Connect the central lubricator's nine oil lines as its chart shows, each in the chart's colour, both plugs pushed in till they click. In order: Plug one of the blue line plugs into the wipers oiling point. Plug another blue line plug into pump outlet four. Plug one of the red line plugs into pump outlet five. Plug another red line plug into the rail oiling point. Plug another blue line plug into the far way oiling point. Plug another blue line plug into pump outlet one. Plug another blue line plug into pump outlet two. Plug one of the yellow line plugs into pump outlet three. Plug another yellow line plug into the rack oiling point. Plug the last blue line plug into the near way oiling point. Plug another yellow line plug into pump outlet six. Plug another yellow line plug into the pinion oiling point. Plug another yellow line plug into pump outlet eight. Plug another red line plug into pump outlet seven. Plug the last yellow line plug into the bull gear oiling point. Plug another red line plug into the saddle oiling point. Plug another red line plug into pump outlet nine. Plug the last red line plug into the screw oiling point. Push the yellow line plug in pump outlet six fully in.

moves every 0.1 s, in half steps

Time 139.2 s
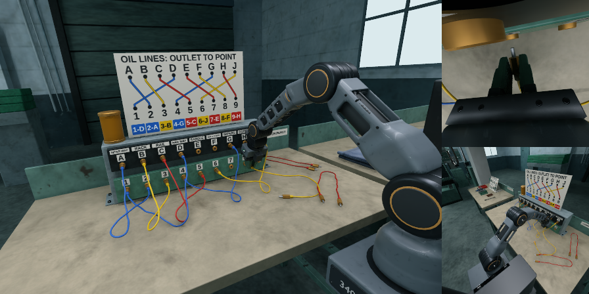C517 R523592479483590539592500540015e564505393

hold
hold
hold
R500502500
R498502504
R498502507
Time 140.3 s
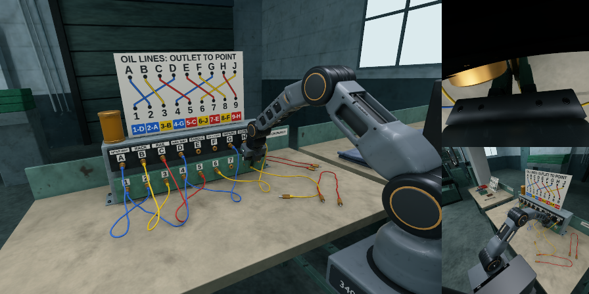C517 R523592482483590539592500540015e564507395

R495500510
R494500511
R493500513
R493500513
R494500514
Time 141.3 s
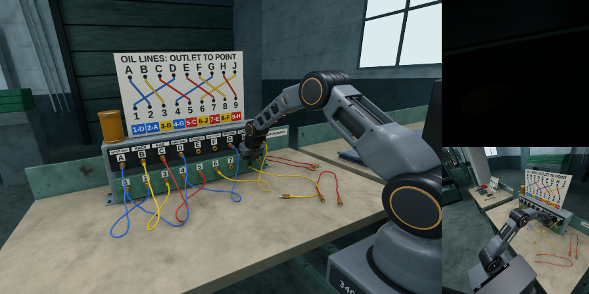C517 R521592485483590539592500540015e563509397

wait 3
R500498500
R500498497
R502498493
hold
hold
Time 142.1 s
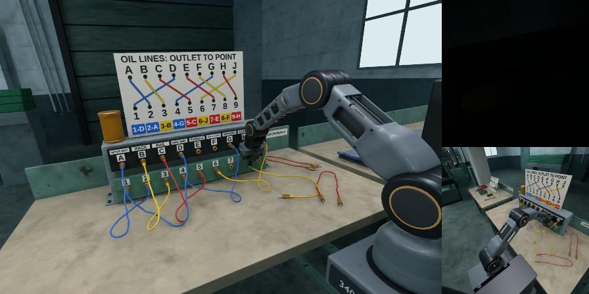C517 R521592485483590540592500540015e563509397

R500498500500500500516
R499498501
R498498504
hold
hold
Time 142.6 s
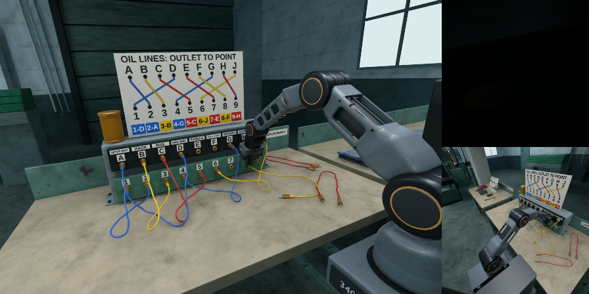C517 R521592485483590540592500540031e563509397

hold
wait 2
R503480494
R509454486499496499500
R522424477500480500500
R535410467497466500500
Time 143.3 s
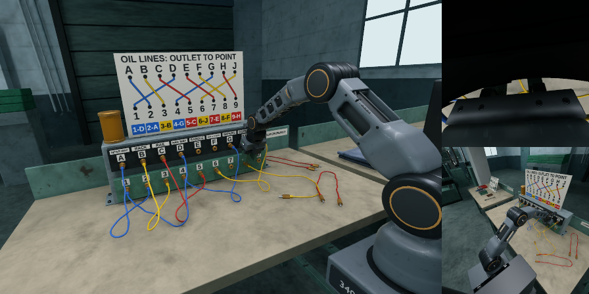C517 R524583482480590539589500546031e566503392

R546404462497456500500
R557408455500448500500
R569418448500440500500
R581434443499436501500
R590452438499434501500
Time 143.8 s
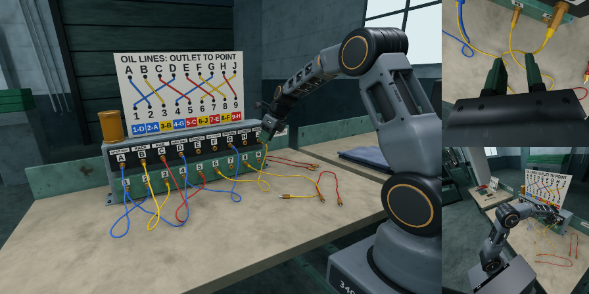C517 R540559468464590524555500584031e580488379

R595468432499432499500
R597484431499430499500
R597498434499430501500
R598514432499430501500
R597528431497430500500
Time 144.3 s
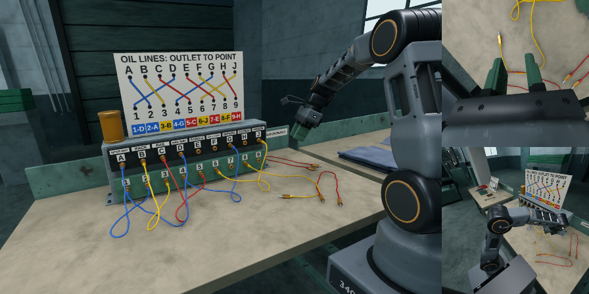C517 R567556450456590498493499600031e590484371

R594544433497430500500
R590560438499432499500
R581576443499434499500
R571590450499438499500
R559602458500442500500
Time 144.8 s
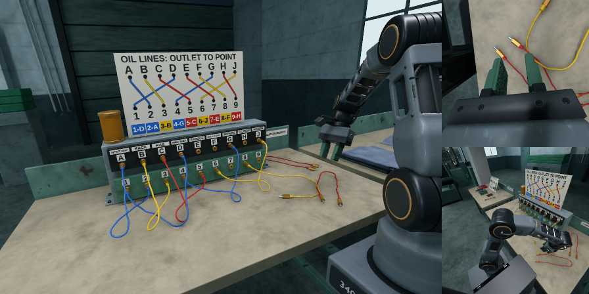C517 R590574433467590472435500576031e596486375

R545602463500450500500
R531592468499460499500
R518578475499470499500
R508556482500484500500
R502536487
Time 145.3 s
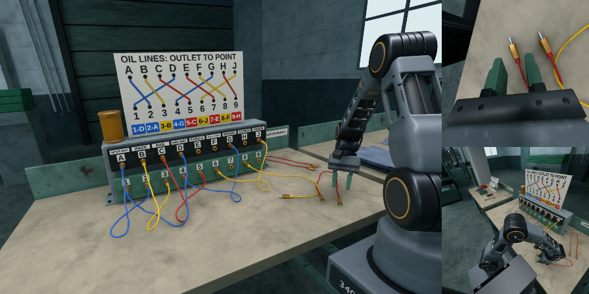C517 R597597426477590462414500551031e598492385

R500518494
hold
hold
hold
R497512494500498497504
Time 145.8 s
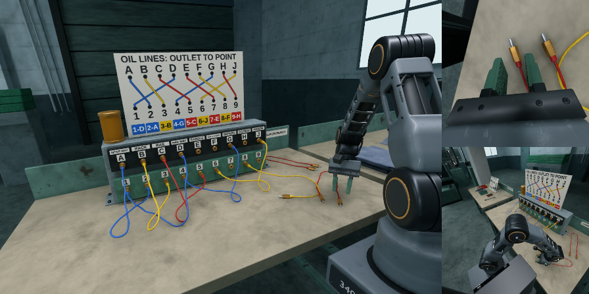C517 R597600425478590463414500551031e598493386

R495524489
R493528487
R493526490500498500500
R495520491
R497512494
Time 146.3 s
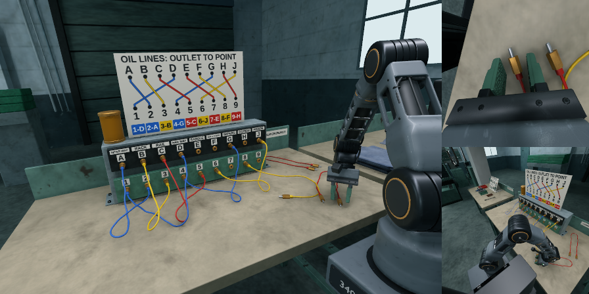C517 R595606422479590462413501549035e598495389

hold
hold
R499500501500500500465
hold
R500502500
hold
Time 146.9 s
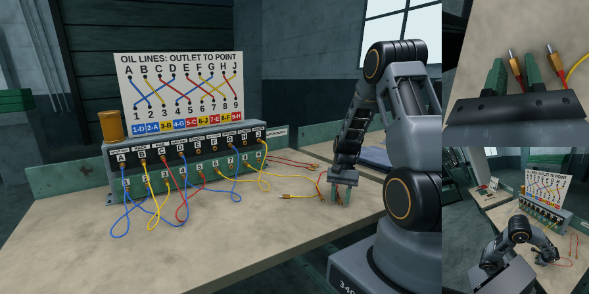C517 R595607422479590462413501549026e598495389

hold
hold
hold
hold
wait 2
R497476500500502500500
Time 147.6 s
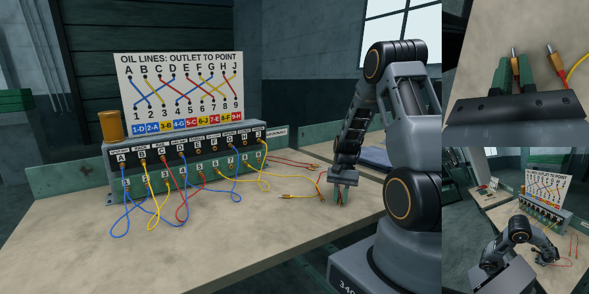C517 R595606422479590462413501549015e598495389

R491446503501506501500
R479418506504518504500
R466400510505530509500
R451392516508540512500
R440392521510548513500
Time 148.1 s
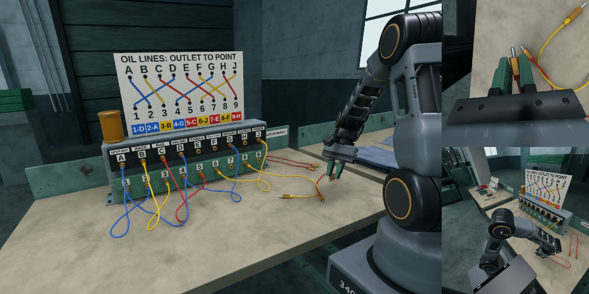C517 R588584425467590472426493567015e595485373

R427398525512552513500
R417408529514556512500
R406422534518560510500
R397438537520562509500
R393452538521562508500
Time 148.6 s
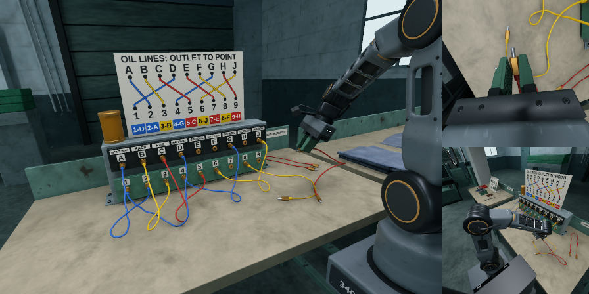C517 R561559434453587513477474594015e590479353

R393464538521562505500
R401476535520556501500
R416486530518548499500
R431494526516540499500
R441498522513532499500
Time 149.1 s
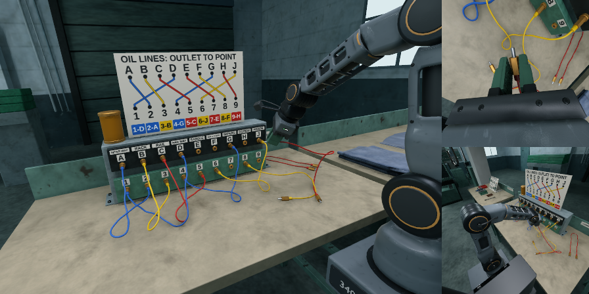C517 R538554443467583546520459589015e587478349

R449500518511528500500
R453502514510524499500
R454504513509524497500
R451506516509526497500
R446510518509530495500
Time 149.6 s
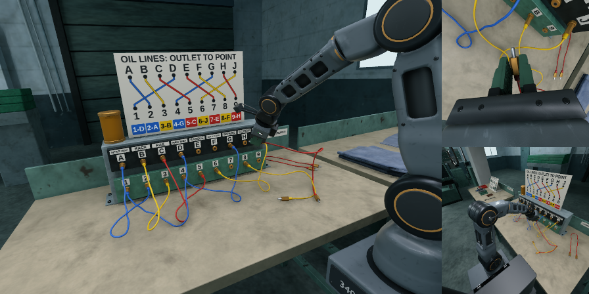C517 R526555447481579558538451579015e580480355

R437514521510536493500
R423528526512544492500
R411542531514550489500
R418562536516550488500
R435580539513548488500
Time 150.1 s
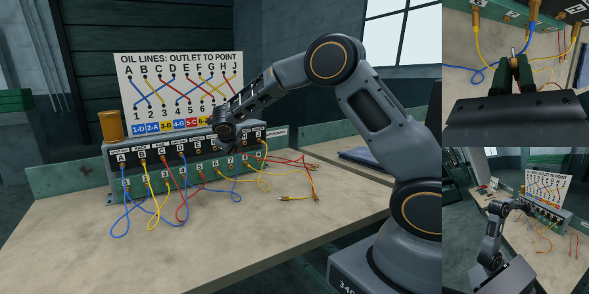C517 R503567456519571568562438547015e555493370

R469594549510544488500
R501598554507536490500
R522586553504522496500
R530568546501508499500
R526548536
